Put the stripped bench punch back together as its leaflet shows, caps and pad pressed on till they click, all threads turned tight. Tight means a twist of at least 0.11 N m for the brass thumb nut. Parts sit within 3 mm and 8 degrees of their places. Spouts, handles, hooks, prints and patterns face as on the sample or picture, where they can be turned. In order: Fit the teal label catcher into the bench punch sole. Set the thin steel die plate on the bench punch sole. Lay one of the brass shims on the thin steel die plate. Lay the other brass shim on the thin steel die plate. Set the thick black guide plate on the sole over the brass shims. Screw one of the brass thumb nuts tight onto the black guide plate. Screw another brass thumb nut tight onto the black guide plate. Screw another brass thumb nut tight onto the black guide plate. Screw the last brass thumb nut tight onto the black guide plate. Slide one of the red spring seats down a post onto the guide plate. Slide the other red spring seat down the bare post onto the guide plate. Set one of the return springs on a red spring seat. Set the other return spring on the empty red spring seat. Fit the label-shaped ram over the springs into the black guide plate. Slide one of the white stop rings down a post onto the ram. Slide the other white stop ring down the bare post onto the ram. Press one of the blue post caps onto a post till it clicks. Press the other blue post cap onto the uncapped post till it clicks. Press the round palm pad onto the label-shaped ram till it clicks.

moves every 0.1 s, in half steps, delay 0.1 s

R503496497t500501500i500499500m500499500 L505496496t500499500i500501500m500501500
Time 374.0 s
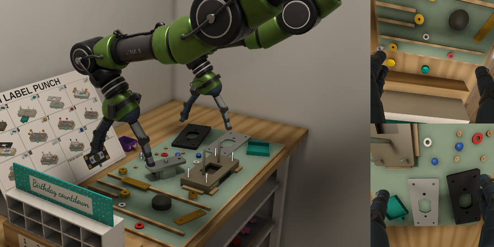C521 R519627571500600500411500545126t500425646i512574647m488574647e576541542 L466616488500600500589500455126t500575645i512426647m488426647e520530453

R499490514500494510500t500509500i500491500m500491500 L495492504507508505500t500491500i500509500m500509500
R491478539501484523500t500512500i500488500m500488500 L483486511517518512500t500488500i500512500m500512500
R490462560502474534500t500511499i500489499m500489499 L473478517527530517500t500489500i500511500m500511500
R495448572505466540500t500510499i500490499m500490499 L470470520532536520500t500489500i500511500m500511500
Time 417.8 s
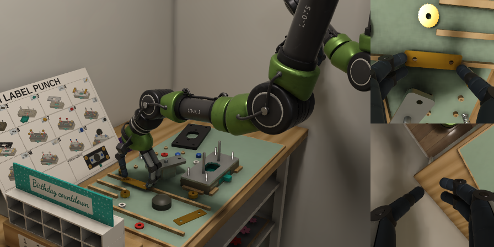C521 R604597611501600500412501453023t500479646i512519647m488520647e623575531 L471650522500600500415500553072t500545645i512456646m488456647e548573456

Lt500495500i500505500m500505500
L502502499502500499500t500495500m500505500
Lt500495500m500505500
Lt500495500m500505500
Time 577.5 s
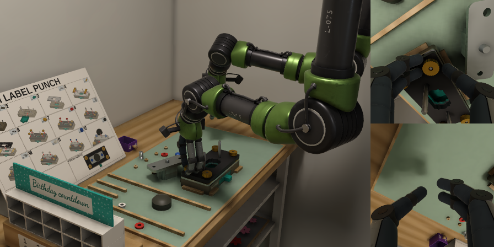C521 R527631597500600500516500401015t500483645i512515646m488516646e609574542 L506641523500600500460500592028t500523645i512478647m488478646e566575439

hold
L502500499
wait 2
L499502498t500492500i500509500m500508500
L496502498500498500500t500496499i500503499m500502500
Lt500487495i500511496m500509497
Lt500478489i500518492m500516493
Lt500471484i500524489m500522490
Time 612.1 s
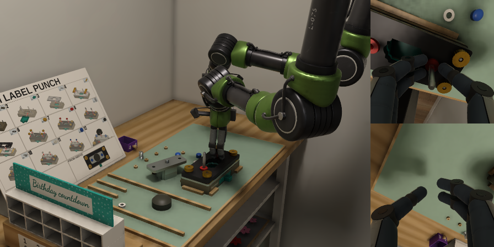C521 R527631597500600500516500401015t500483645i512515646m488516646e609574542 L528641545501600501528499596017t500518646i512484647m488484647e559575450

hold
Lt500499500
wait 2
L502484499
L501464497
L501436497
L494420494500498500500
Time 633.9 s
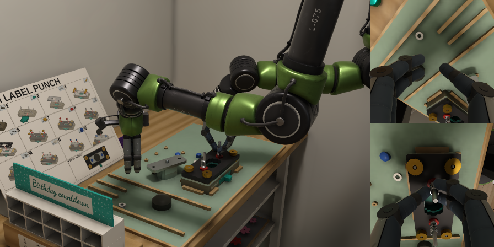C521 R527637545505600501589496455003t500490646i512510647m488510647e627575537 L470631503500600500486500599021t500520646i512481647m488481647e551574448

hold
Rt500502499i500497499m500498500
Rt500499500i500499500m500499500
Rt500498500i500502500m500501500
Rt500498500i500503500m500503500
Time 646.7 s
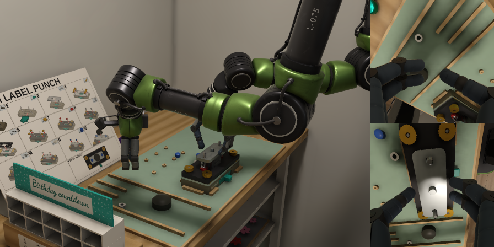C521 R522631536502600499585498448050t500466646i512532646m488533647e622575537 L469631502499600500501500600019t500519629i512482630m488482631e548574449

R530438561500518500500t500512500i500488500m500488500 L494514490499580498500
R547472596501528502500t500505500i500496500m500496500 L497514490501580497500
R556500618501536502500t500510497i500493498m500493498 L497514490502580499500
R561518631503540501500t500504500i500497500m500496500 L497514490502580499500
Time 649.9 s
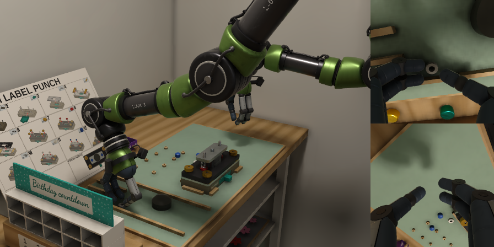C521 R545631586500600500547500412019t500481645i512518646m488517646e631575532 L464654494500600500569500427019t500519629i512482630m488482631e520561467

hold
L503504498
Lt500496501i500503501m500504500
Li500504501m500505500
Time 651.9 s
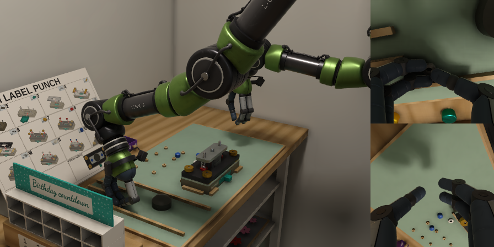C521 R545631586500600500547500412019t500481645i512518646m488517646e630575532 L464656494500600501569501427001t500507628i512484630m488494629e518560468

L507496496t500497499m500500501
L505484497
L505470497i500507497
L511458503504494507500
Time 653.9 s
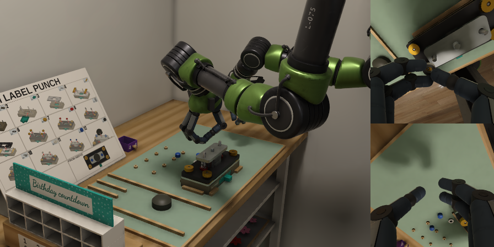C521 R545631586500600500547500412019t500481645i512518646m488517646e630575532 L516625526500600500592500539000t500507628i512484631m488495629e555574453

L502504499
hold
hold
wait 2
L501500497
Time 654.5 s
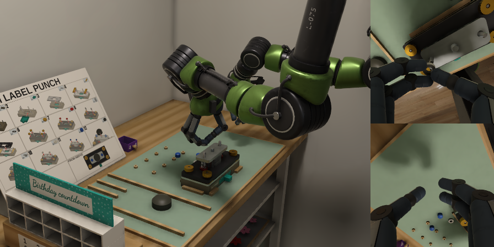C521 R545631586500600500547500412019t500481645i512518646m488517646e630575532 L516626526500600501592499540000t500507628i512484631m488495629e555575452

hold
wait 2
L505508497504500500500
L508518498508500498500
L507526496
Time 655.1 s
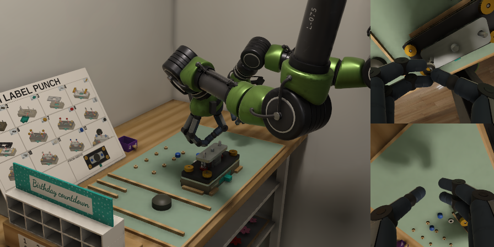C521 R545631586500600500547500412019t500481645i512518646m488517646e630575532 L517627526500600502592499540000t500507628i512484631m488495629e555575452

L503528498504500500500
L502526499t500496498m500498502
L502526499
L502524499
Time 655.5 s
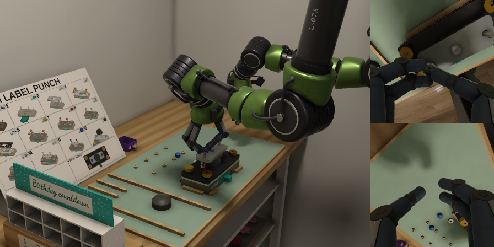C521 R545631586500600500547500412019t500481645i512518646m488517646e630575532 L517632526501600504592497540000t500507628i512484631m488495630e556575451

L502520499
L502512499
Lm500499500
hold
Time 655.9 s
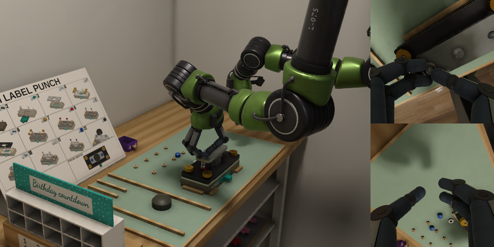C521 R545631586500600500547500412019t500481645i512518646m488517646e630575532 L517635526501600504592497540001t500507629i512485631m488494630e556575451

hold
Lt500498499i500504498m500500501
Lt500500501i500501500m500500501
Lt500502500i500498500m500498500
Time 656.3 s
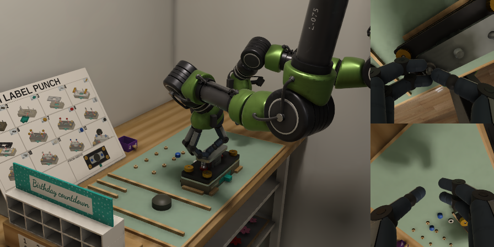C521 R545631586500600500547500412019t500481645i512518646m488517646e630575532 L517635526501600504592497540001t500507629i512485631m488494630e556575451

Lt500503500i500497500m500497500
Lt500505500i500495500m500495500
Lt500509500i500493500m500490500
Li500497499
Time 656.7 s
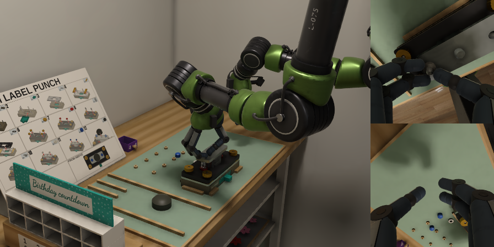C521 R545631586500600500547500412019t500481645i512518646m488517646e630575532 L517635526501600504592497540008t500511629i512481631m488490630e556575451

Lt500506500i500501499
Li500504500
hold
hold
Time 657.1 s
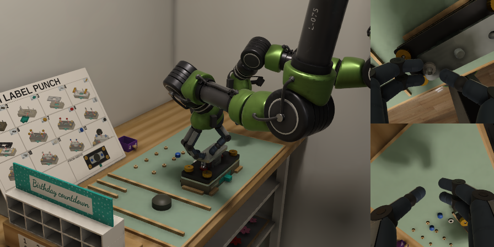C521 R545631586500600500547500412019t500481645i512518646m488517646e630575532 L517635526501600504592497540019t500518629i512481631m488483630e556575451

hold
L501486497
L501472502500498500500m500499500
L497462518500494500500
L493468539497486499500
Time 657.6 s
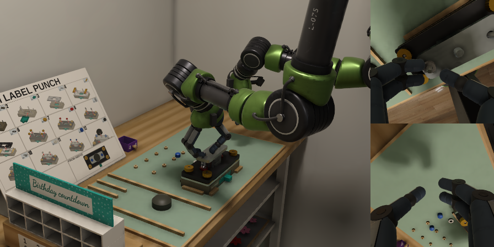C521 R545631586500600500547500412019t500481645i512518646m488517646e630575532 L517634526501600504592497540019t500519629i512482631m488483630e556575451

L489496570497476499500
L487530597496468500500
L484552613496462500500
L484560615496462500500
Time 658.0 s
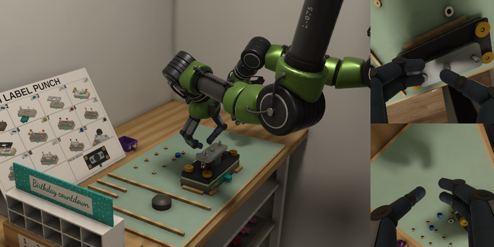C521 R545631586500600500547500412019t500481645i512518646m488517646e630575532 L515632536501600502586498550019t500519629i512482631m488482630e552574457

L487560597498466501500
L490560572498474501500
L494552541
L499544517
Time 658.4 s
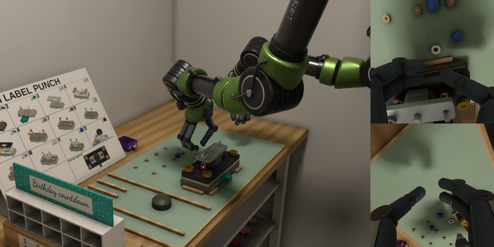C521 R545631586500600500547500412019t500481645i512518646m488517646e630575532 L513643553501600500575500567019t500519629i512482631m488482630e545569470

L499526503
hold
L499502498
hold
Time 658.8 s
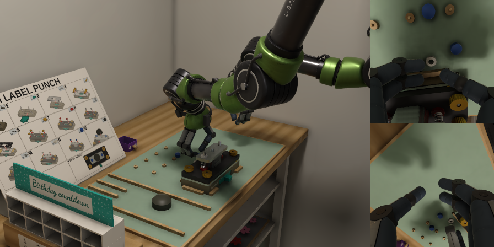C521 R545631586500600500547500412019t500481645i512518646m488517646e631575532 L512648556501600500573500569019t500519629i512482631m488482630e543568474

hold
hold
L503510498501500502500
L502520496
L502532496
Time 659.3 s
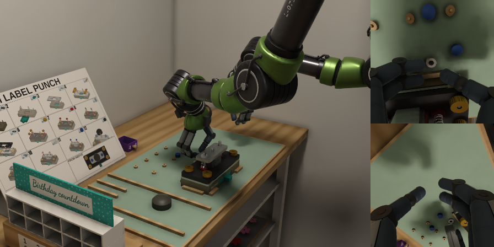C521 R545631586500600500547500412019t500481645i512518646m488517646e630575532 L512649556500600500573500569019t500519629i512482631m488482630e544568474

L501534497
L502532499
L502524499
L502514499
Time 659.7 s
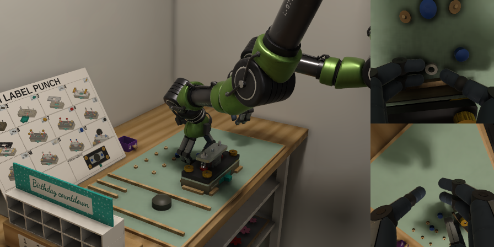C521 R545631586500600500547500412019t500481645i512518646m488517646e630575532 L512655556500600500573500569019t500519629i512482631m488482630e543567475

hold
Lt500501501
Lt500497501i500504500m500504500
Lt500496501i500505500m500505500
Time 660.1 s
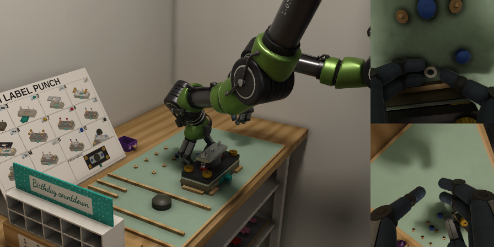C521 R545631586500600500547500412019t500481645i512518646m488517646e630575532 L512656556500600500573500569019t500518629i512482631m488482630e542567476

Li500505500m500505500
Lt500495500i500505500m500505500
Lt500495500i500505500m500505500
Lt500495500i500505500m500505500
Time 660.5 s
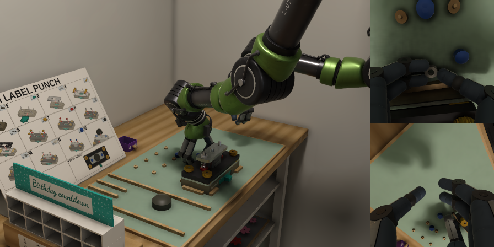C521 R545631586500600500547500412019t500481645i512518646m488517646e630575532 L513656556500600500573500569009t500514629i512488631m488488631e542567476

Lt500499500i500501500m500500499
Lt500498498i500502498m500502498
Lt500496497i500503497m500503497
Lt500495497i500504497m500504498
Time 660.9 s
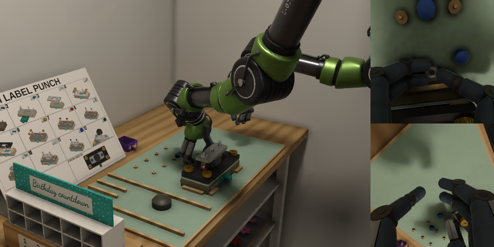C521 R545631586500600500547500412019t500481645i512518646m488517646e630575532 L512656556500600500573500569007t500513629i512490631m488489630e542567476

hold
hold
L501494497
L501488497
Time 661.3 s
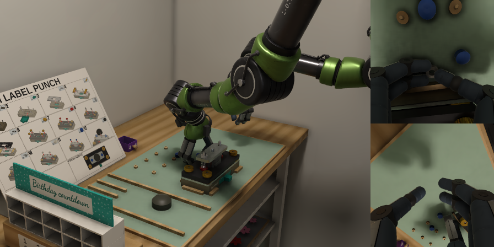C521 R545631586500600500547500412019t500481645i512518646m488517646e630575532 L512656556500600500573500569004t500511627i512490630m488489630e542567476

L501478497
L501464497
L504446495500498500500
L509428492
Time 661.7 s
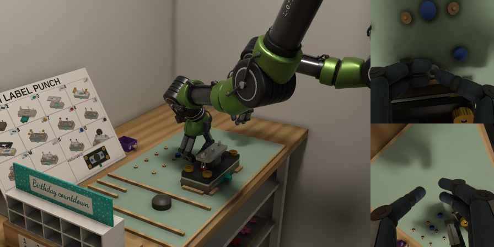C521 R545631586500600500547500412019t500481645i512518646m488517646e630575532 L512652556500600500573500569004t500512628i512491630m488490630e543567475

L525414483500496500500
L543408471500494500500
L560408461500490500500
L568410454500490500500t500496498i500503499
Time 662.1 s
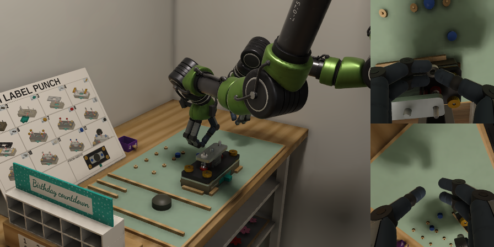C521 R545631586500600500547500412019t500481645i512518646m488517646e631575532 L517638553500600501571500571004t500512628i512491630m488490630e548571468

L565422456500490500500
L556440461500492500500
L537472475
L519500486
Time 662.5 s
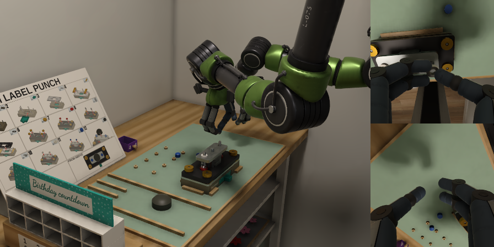C521 R545631586500600500547500412019t500481645i512518646m488517646e630575532 L527625546499600501567500574004t500512628i512491630m488490630e555574457

L506512494499498498500
hold
hold
hold
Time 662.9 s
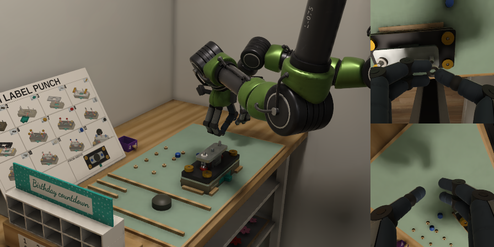C521 R545631586500600500547500412019t500481645i512518646m488517646e630575532 L528627545500600500566500575004t500512628i512491630m488490630e557574455

hold
L499508498506500494500
L496518498512500488500
L496526498512500488500
L498530497
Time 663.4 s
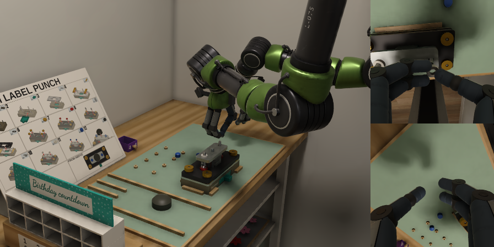C521 R545631586500600500547500412019t500481645i512518646m488517646e630575532 L528629545504600504566494575004t500512628i512491630m488490630e557574455

L499528498t500495497i500502499m500502499
L502526499502500499500
L502522499
L502520499
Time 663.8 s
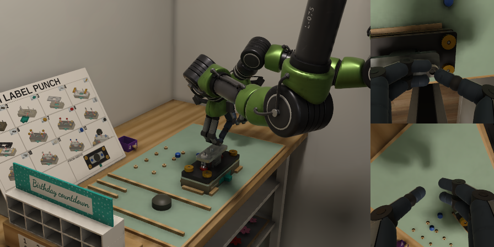C521 R545631586500600500547500412019t500481645i512518646m488517646e630575532 L528633545506600506566491575004t500511628i512490630m488489630e556574454

L502514499
hold
hold
hold
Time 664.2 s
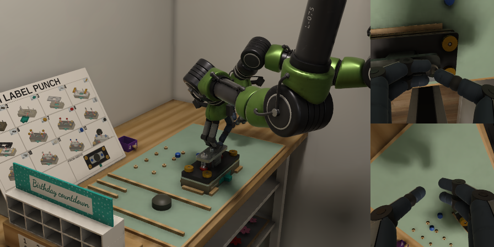C521 R545631586500600500547500412019t500481645i512518646m488517646e630575532 L528636545506600506566491575004t500511627i512490630m488489630e556574454

hold
L501500497
Lt500497498m500503499
Lt500499500i500501500m500501500
Lt500501500i500499500m500499500
Lt500502500i500498500m500498500
Lt500504500i500496500m500496500
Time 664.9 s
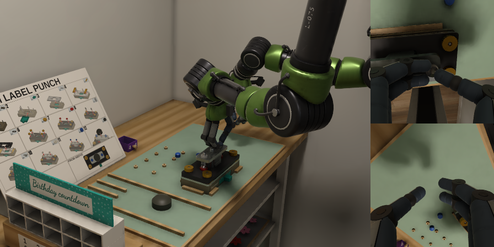C521 R545631586500600500547500412019t500481645i512518646m488517646e630575532 L528636545506600506566491575004t500511627i512490630m488489631e556574454

Lt500504500i500495500m500494500
hold
Lm500493501
Lm500493502
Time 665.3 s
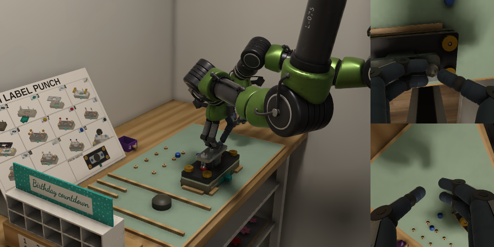C521 R545631586500600500547500412019t500481645i512518646m488517646e630575532 L528636545506600506566491575012t500516627i512485630m488487629e556574454

Lm500493502
Lm500493503
Lm500492503
hold
Lm500492503
Lm500492503
R495500496500498500500 L498494497m500492503
R483502492500496500500 L497480495m500492503
R466506483500490500500 L489470486500500500500t500502501i500498500m500491503
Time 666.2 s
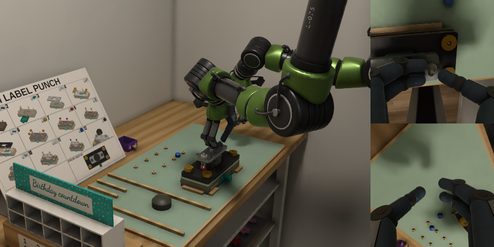C521 R545631586500600500548500412019t500481645i512518646m488517646e630575532 L528635545506600506566492575015t500516627i512485630m488484630e556574454

R446510477500484500500 L475466463500494500500m500497500
R426514467501476502500 L457472437498490501500t500502501i500498500m500503498
R408520460501470502500 L438482409498484501500t500502501m500505498
R392522453501464502500 L423490392497482502500
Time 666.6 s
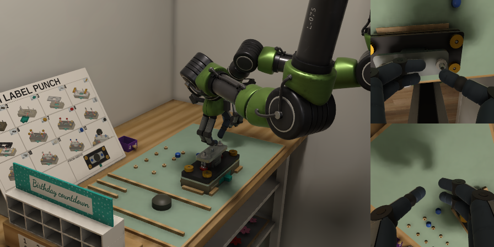C521 R537633583500600500555500416019t500481645i512518646m488517646e626575534 L524631540506600506564492577020t500518628i512483631m488477632e557575451

R381524451500462500500 L417496382496480500500t500501501
R378526450498460501500 L415498379496478500500
R379526452498462501500 L415498379497478502500m500501500
R390524454498464501500 L415498379495478503500
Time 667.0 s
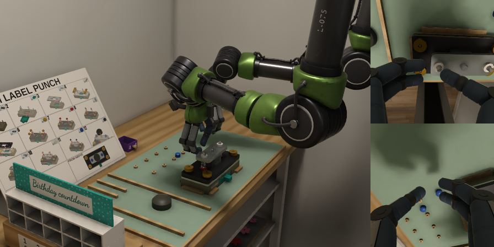C521 R518637575501600500571500430019t500481645i512518646m488517646e613575539 L511629522505600505555493584020t500519629i512482631m488481631e561575445

R405518459501470502500 L415496379495478503500
R429520468501476502500 L416498378495478503500
R458524481 L416498378495480503500
R483524492 L415498379495480503500
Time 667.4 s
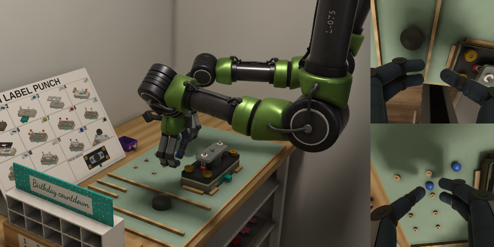C521 R500641568501600500583500445019t500481645i512518646m488517646e599573541 L496629501503600504543495590020t500519629i512482631m488482631e563575443

L413496380495478503500
L415496379495478503500
L416496380495478503500
L420498387495480503500
